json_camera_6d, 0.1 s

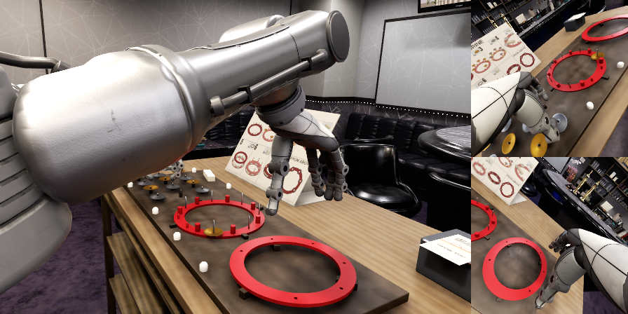R 97 62 539, -3 97 24, 80 -12 58, 104, tips 9 -10 133, 25 112 135, 7 113 135, -11 113 131. L -203 62 962, 0 99 11, -99 1 -12, 27, tips 15 -21 122, 17 -80 124, 7 -47 80, -11 -43 72. Camera 376, 3 -97 -24
{"right": {"position": [0.097, 0.062, 0.539], "rotation": [-0.594, -0.210, 0.777, 0.804, -0.120, 0.582], "gripper": 0.104, "thumb": [0.009, -0.010, 0.133], "index": [0.025, 0.112, 0.135], "middle": [0.007, 0.113, 0.135], "ring": [-0.011, 0.113, 0.131]}, "left": {"position": [-0.203, 0.062, 0.962], "rotation": [0.124, 0.108, -0.986, -0.992, 0.009, -0.124], "gripper": 0.027, "thumb": [0.015, -0.021, 0.122], "index": [0.017, -0.080, 0.124], "middle": [0.007, -0.047, 0.080], "ring": [-0.011, -0.043, 0.072]}}

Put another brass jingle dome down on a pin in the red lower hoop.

{"right": {"position": [0.097, 0.062, 0.539], "rotation": [-0.594, -0.209, 0.777, 0.804, -0.120, 0.582], "gripper": 0.104, "thumb": [0.009, -0.010, 0.133], "index": [0.025, 0.112, 0.135], "middle": [0.007, 0.113, 0.135], "ring": [-0.011, 0.113, 0.131]}, "left": {"position": [-0.235, 0.060, 1.004], "rotation": [0.004, 0.098, -0.995, -1.000, -0.028, -0.007], "gripper": 0.027, "thumb": [0.015, -0.021, 0.122], "index": [0.016, -0.080, 0.124], "middle": [0.007, -0.047, 0.080], "ring": [-0.011, -0.043, 0.071]}}
